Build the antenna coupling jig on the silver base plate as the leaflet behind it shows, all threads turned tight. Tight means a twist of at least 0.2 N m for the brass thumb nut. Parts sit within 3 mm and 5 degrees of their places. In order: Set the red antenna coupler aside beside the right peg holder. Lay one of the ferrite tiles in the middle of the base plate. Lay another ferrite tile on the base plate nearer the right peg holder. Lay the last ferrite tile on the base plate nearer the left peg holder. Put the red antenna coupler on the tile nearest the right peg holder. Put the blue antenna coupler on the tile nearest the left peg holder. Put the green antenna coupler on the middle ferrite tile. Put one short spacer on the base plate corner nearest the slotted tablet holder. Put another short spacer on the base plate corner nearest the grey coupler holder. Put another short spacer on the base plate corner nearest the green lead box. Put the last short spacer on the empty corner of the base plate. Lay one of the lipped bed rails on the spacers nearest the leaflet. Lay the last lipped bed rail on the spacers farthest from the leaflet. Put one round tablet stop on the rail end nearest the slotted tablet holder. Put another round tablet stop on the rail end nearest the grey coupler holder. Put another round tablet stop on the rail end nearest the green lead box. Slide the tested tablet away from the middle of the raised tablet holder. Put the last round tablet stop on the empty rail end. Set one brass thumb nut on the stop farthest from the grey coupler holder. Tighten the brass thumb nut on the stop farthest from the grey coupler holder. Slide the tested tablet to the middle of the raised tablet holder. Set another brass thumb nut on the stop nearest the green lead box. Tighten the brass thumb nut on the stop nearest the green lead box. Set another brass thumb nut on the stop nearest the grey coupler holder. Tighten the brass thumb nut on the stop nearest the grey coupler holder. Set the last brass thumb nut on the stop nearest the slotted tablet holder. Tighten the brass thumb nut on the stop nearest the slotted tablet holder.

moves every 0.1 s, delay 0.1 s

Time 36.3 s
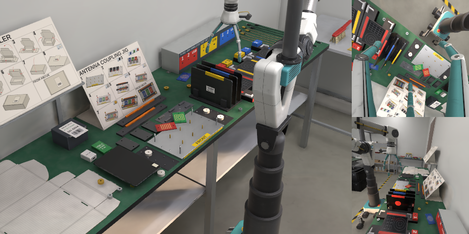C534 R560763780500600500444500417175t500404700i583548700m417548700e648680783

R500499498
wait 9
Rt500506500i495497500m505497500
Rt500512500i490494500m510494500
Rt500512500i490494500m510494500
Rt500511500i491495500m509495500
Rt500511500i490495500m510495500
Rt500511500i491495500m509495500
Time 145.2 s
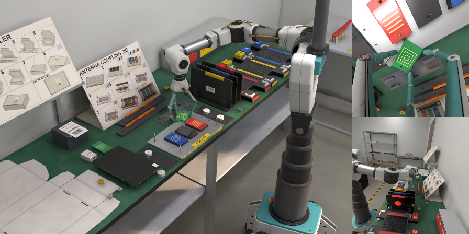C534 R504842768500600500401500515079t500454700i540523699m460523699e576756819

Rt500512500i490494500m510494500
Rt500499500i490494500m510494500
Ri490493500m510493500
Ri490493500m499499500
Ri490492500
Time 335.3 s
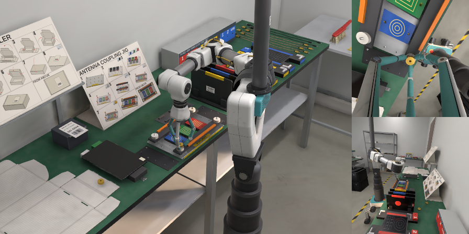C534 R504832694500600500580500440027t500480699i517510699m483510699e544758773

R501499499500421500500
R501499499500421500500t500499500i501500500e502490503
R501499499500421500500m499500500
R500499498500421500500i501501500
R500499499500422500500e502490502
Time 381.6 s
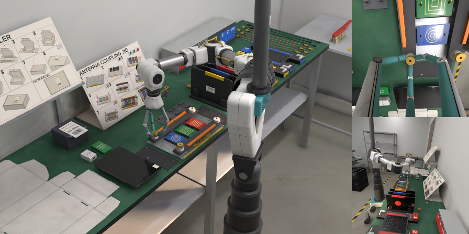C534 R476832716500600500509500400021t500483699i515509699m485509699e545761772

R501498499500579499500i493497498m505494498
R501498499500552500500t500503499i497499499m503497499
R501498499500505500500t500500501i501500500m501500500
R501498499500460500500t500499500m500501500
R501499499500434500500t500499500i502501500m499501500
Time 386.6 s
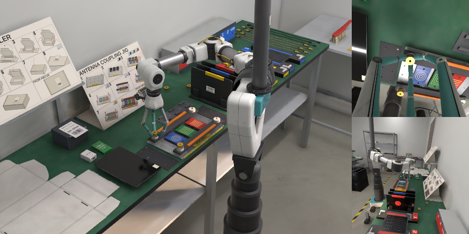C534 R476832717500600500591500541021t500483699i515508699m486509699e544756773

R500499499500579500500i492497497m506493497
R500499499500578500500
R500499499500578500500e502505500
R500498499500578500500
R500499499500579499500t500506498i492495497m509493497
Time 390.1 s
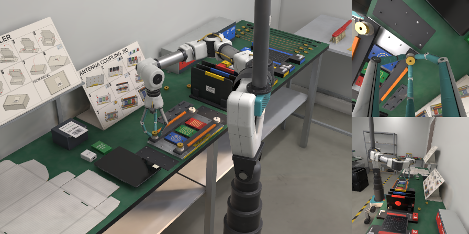C534 R476832717500600500406500534028t500479700i518510700m482510699e543752773

R500499499500425500500
R500499499500446500500t500503499i496498498m503498499
R501499498500469500500t500507497i492494496m508496497
Rt500508497i490491496m511495496
Ri490491496m511495496
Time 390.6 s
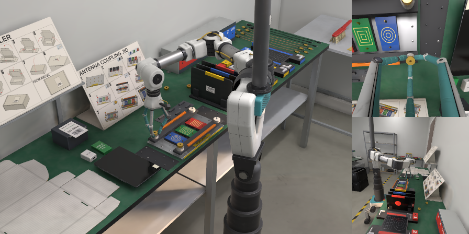C534 R476832717500600500406500466021t500483699i514510699m484508699e543750773

Rm511495496
Ri491491496
R501498499500513500500m512496496
R501498499500535500500
R501498499500555500500
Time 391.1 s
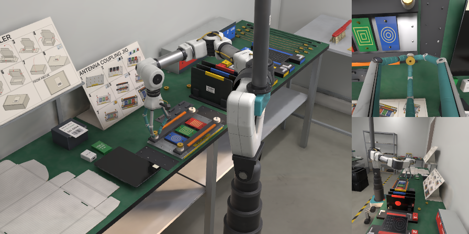C534 R476832717500600500404500471021t500484699i515509699m485509699e543750773

R501498498500567500500
R500498498500571500500i488493496m509494497e502502501
R500498498500573500500
R500498498500573500500
R500498498500573500500
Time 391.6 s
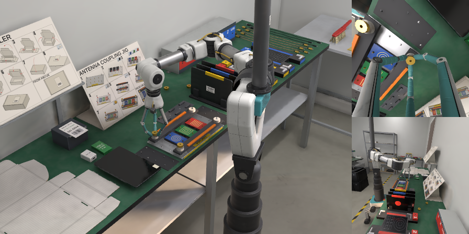C534 R476833717500600499426500568021t500483699i515508699m486509699e544752773

R500498498500573500500
R500498498501573500500
R499498499501573500500
R499498499501573500500e501502500
R500498499500573500500
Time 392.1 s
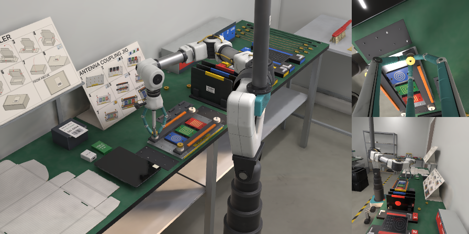C534 R476832717500600500510500600021t500483699i515508699m485509699e544754773

R500498499500573500500
R500498499500573500500
R500498499501573500500
R500498499501574500500i489494496m510494496
R500498499501574500500e503503501
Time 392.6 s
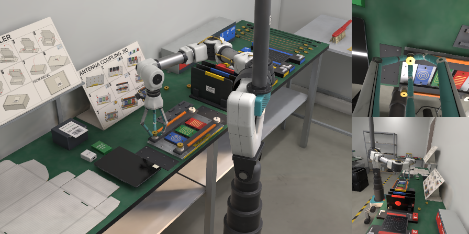C534 R476833716500600500594500534021t500483699i515508699m485509699e544756773

R500498500500573500500
R500498500500573500500
R501498500500573500500
R501498500501573500500
R501498499501573500500
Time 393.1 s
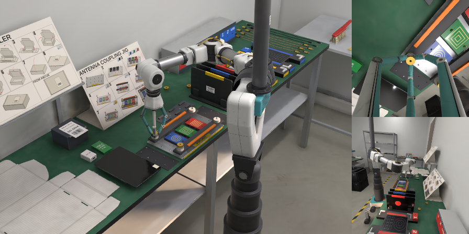C534 R475833716500600500583500445021t500483699i515508699m486509699e544758773

R501498499500573500500e502504500
R501498499500573500500i488495496m509492496
R501499499500573500500
R502499499500574499500i486497496m507492497
R501499498500574500500i486500496m506489497
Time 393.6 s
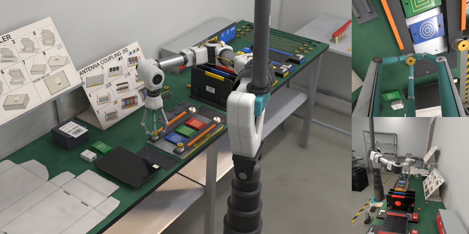C534 R476833717500600500496500400020t500484699i516504699m488512698e545760772

R500498499500561500500i486505497m505486497
R500498499500539500500i485506497m504485497
R500499499500486500500
hold
R500499499
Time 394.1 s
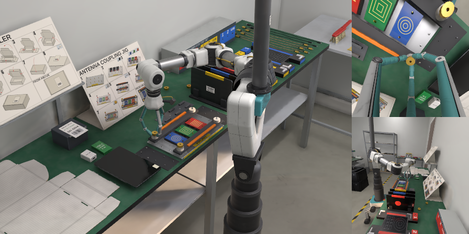C534 R476833717500600500448500414020t500484699i516504699m487512699e545763772

hold
hold
R500499499500501500500
hold
hold
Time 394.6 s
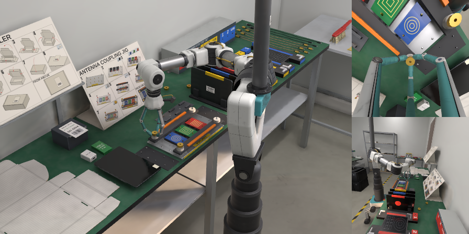C534 R476833716500600500459500409020t500484699i514506699m485510699e545762772

hold
Rt500504499i492501498m505491497
Rt500501499i497501499m502497499
Rt500499500i501500500m499500500
Rt500499500i501501500m499500500
Rt500498500i501502500m498501500
Rt500497500i501502500m498501500
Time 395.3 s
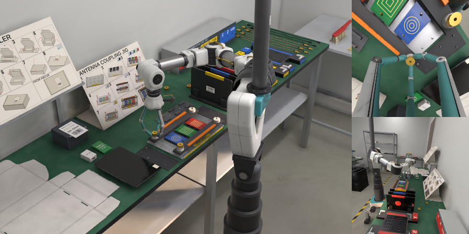C534 R476833717500600500458500409024t500482699i517506699m484511699e545762772

Ri502502500m498501500
Rm499500500
R501499498500494500500t500499500i502502500
R500499499501474500500t500498500i501503500m499499500
R500499499501453500500
R500498499500438500500t500499500
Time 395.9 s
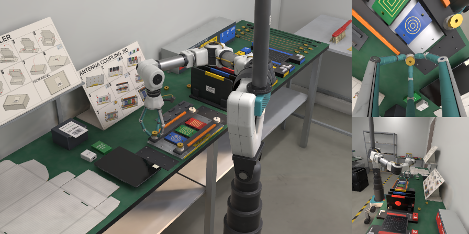C534 R476833717500600500472500404031t500478699i519510699m481512699e545762772

R500498498500432500500t500499500
R500498498500430500500t500499500i500501500
R500499498500435501500t500500501
R500499498500454501500
R501499499500475500500
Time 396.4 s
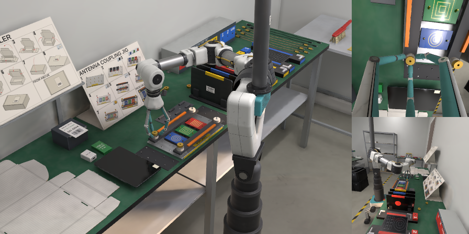C534 R476832716500600500553500415032t500477699i519511699m481511699e544760772

hold
hold
hold
Rt500501500
Rt500505500i496498500m503498500
Rt500505500
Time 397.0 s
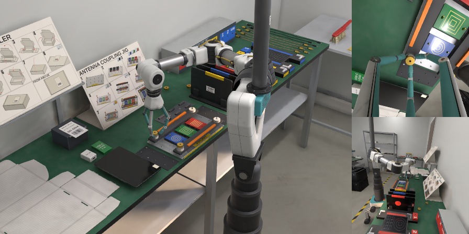C534 R476832716500600500570500429031t500478700i519511699m481511699e544760772

Rt500505500i496498500m503498500
R500499499500501500500t500500499i497498500m503498500
R501499499500505500500i497498500m504498500e503497502
R501499499500510500500t500502499i500499500m501500500
R501498499501513501500t500514496i487492495m513492495
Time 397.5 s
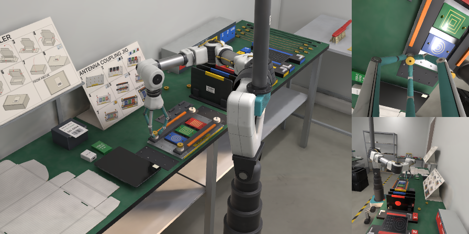C534 R476832717500600500567500426024t500481699i515509700m484509700e545759772

R500499499501515500500t500525492i473485488m526484488
R500499499500515500500t500531487i464480481m536478481
R500498498500515500500t500522492i473486488m527482487
R501498498500515500500t500519493i475488489m524482488
R501498498500516500500i474489489
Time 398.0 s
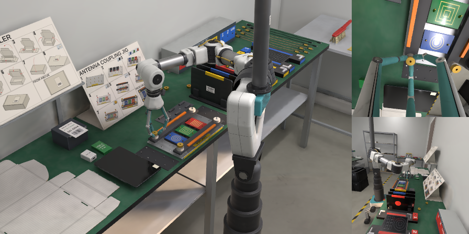C534 R476833717500600500552500414019t500485698i514506699m487511699e545760772

R501498498500516500500i473490489m523481489
R501498498500516500500t500522492i469490486m526478486
R501498498500515500500t500525491i464489484m528475484
R501498498500515500500t500528489i461488481m531472481
R501498498500515500500i461489482m530471481
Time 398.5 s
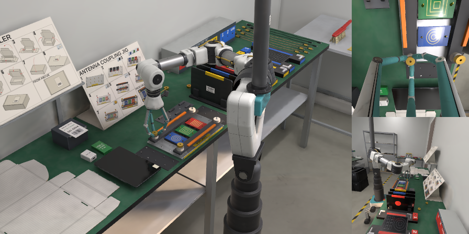C534 R476833717500600500530500405018t500485698i515503698m488512698e545761772

R500498498500516500500i460491482m530469481
R500498498500516500500i460493482m529468481
R500498498500516500500i459494482m528467481
R500498498500516500500i459496482m527465481
R500498498501515500500
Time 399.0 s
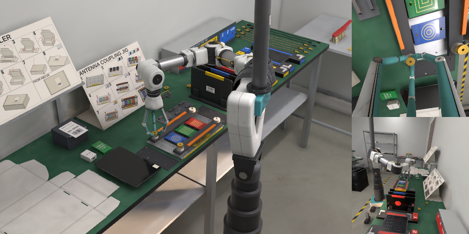C534 R476833717500600500511500401018t500485698i515502698m489513698e545761772

R500498498501511500500i458497482m526464481
hold
Rt501527489i458499482m525463481
hold
Rt501527489i457501482m525461480
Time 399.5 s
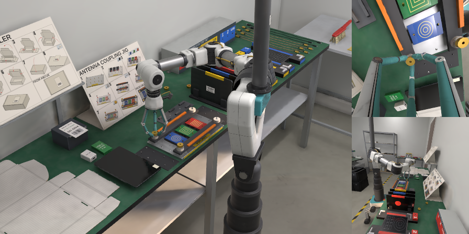C534 R476833717500600501500501400018t500485698i514503698m489513698e544762772

hold
Rt500514496i478497493m516482492
Rt500501500i500499500m501501500
Rt500499500i501500500m500501500
Rt500499500i501501500m498501500
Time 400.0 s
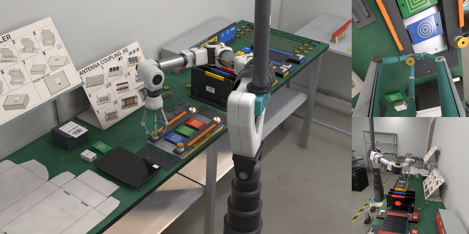C534 R476833717500600501500501400023t500483699i517503699m488514699e544762772

Rt500499500i500502500m498500500
Rt500498500i501502500m498500500
Rt500498499i500502499
Rt500499499
hold
Rt500501500
R501494500t500497501i503503501m496500500
R501487503t500496501i503505501m495499500
R502480513t500496501i502505501
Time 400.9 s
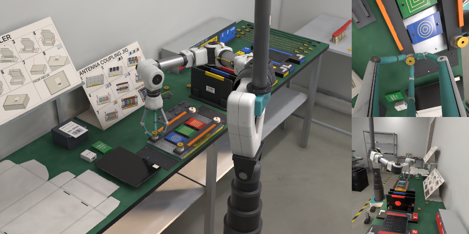C534 R476831717500600501499501400031t500478699i520508699m482514699e544761772

R503478527i501504501m497499501
R504480544500499501500t500499501
R506485560
R507489571500498500500t500499500e542485516
R507493577500498500500m500499500
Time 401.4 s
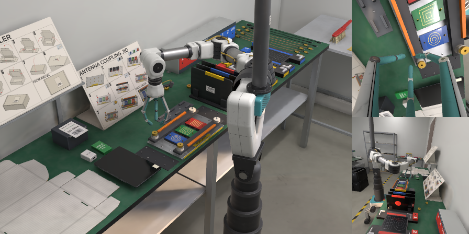C534 R477825732500600500500500400035t500476700i521512700m479513700e552757776

R507495580500498500500
R507497580500498500500
R507498581501498500500
R507499580501498500500
R507499580501498500500
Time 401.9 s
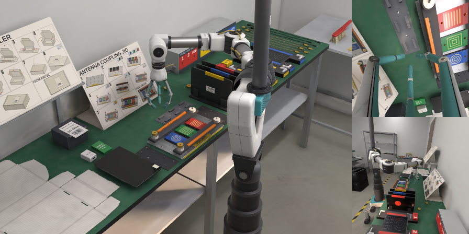C534 R480824765500600500503500400035t500475699i521512700m479512700e567753780

R507499580501498500500
R507498580501498501500
R507498580501498501500
R508499580501498501500
R508500579501498500500
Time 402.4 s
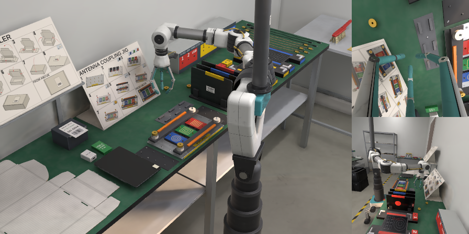C534 R483824802500600499506499400035t500475699i521512700m479512700e571752781

R507501575501498500500
R507502569501498500500
R506504559502498500500
R505506547
R503508534502499500500
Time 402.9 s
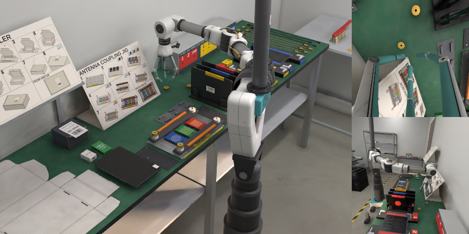C534 R486825828500600499509499400035t500475699i521512700m479512700e563751779

R502509523
R502509513501499500500
R502508506
R502506502
R501504500
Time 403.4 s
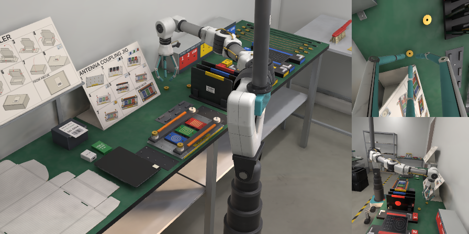C534 R487830837500600500510500401035t500475699i521512700m479512700e555752777

hold
R500500498
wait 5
R501497497
hold
R502497497
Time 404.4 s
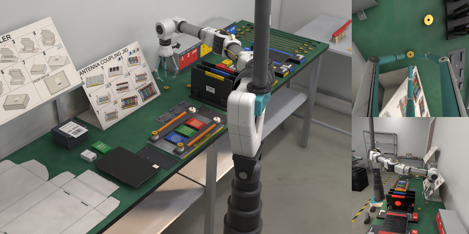C534 R487831837500600500510500401035t500475699i521512700m479512700e554752777

hold
hold
hold
R501505498
R501513498
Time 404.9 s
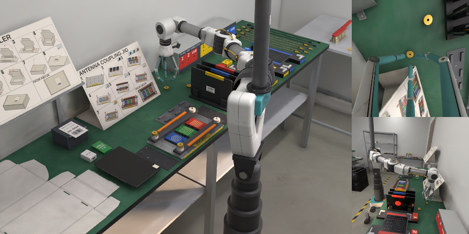C534 R487831837500600500510500401035t500475699i521512700m479512700e555752777

R502522498
R502526498
R502525498
R501522498
R501517498
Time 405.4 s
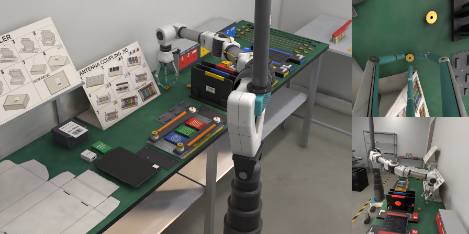C534 R487840837500600500510500401035t500475699i521512700m479512700e554756777

R501512498
hold
hold
hold
Rt500502500i497499500m503498500
Rt500504500i495498500m505497500
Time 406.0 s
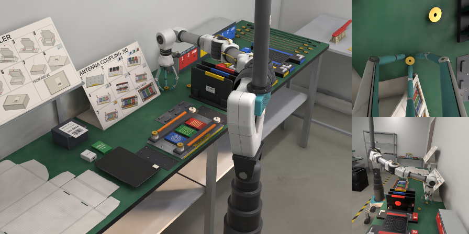C534 R487844837500600500510500401035t500476699i521512700m480512700e552758776

Rt500504500i495497500
Rt500504500i495497500m505497500
Rt500504500i495497500m505497500
Rt500504500i495497500m501500500
Rt500502499i496497498m504498498
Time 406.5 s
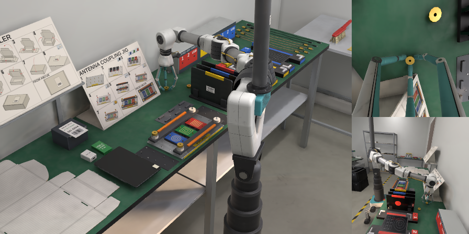C534 R487844837500600500510500401023t500481700i515509700m485509700e552758776

Rt500506498i491495496m510494496
Rt500505498i492495497m509495497
Rt500504499i494497498m506496498
hold
Rt500505499i494496498
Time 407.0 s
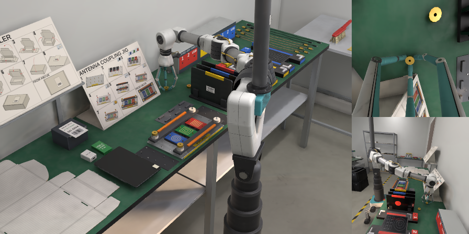C534 R487844837500600500510500401021t500481699i514508700m486508699e552758776

hold
hold
R501491498m507496498
R502482497
R504469493t500506498
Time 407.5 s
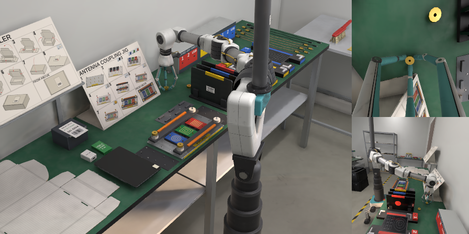C534 R487844837500600500510500401021t500481699i514508700m486508699e552758776

R506462488500499500500i493495497
R508465486500493500500
R507474486500485501500m508495497
R508481484500473500500
R510484480500463500500t500506498i492495497
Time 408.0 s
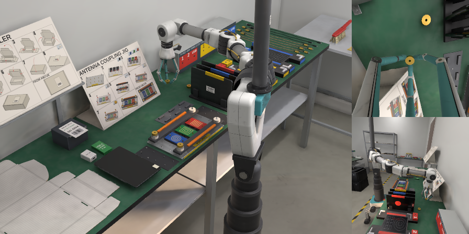C534 R489832833500600501520501402021t500481699i514508699m486508699e561753779

R513485474499453500500
R515486469499446500500e530493505
R516488467499442500500
R517490466500441500500
R517492465500441500500
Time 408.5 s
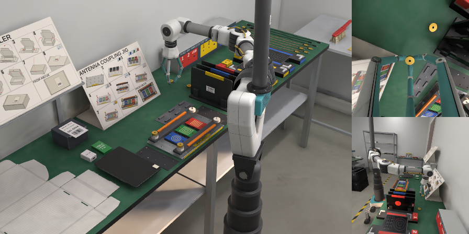C534 R494827823500600500578501438021t500481699i514508699m486508699e573751781

R518494465499441500500
R518496465499440500500
R517497466499440500500
R517497466500440500500
R517497465500441500500
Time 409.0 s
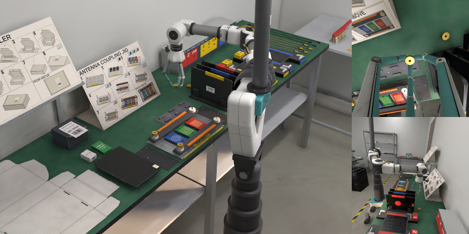C534 R501825809499600500599501517021t500481699i514508699m486508699e585749782

R518498465500441500500
R518498465499441499500
R517499465499440499500
R517499465499440499500
R517499466499440500500
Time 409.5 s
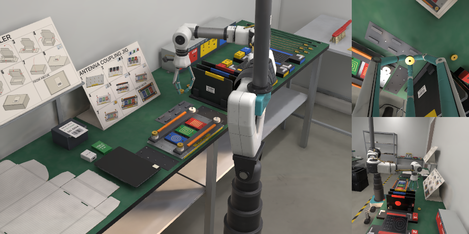C534 R507825795500600500553500585021t500481699i514508699m486508699e595748781

R517499466499441500500
R517499465499441500500i493494497
R517500465500441500500
R517500466500442500500
R516501467500444500500
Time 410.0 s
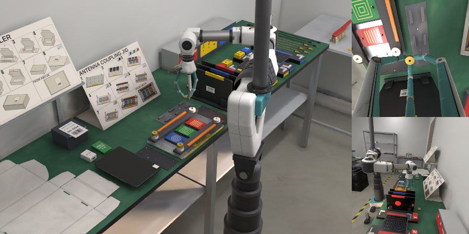C534 R514825782500600500472500596021t500481699i514508699m486508699e602746780

R514502472499452500500
R511502477499461500500
R508502484499473500500
R505503489500482500500
R503503493
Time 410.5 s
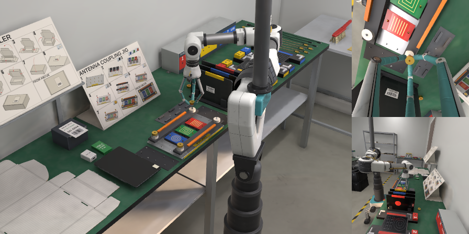C534 R519827772500600500422500563021t500481699i514508699m486508699e607745778

R502503496500496499500
hold
hold
R500499499500500500500m507494497
hold
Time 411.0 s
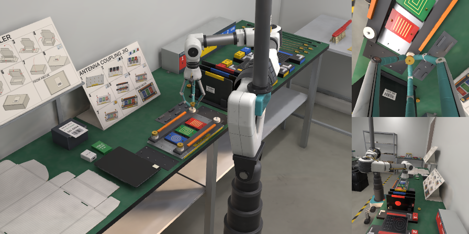C534 R519828771501600500420501560021t500481699i514508699m486508699e607745779

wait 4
R500499499
hold
hold
R500499499
R499501500
R498503500
R499504500
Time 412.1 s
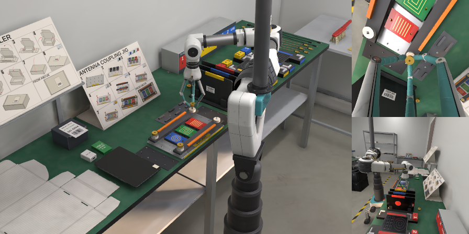C534 R519829772501600500420501560021t500481699i514507699m486507699e606745779

R500504499
R501504499
R500503498
R500503499
R500502498
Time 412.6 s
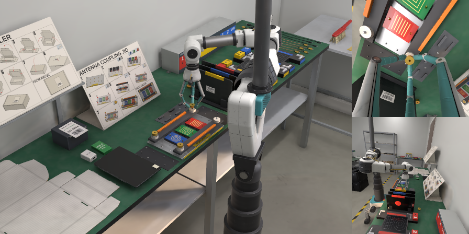C534 R519831772501600500420501560021t500481699i514507699m486507699e606746779

hold
hold
hold
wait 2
R501499498501523500500t500509497i491493496m511493496
R501499498501546500500t500510497i490492496
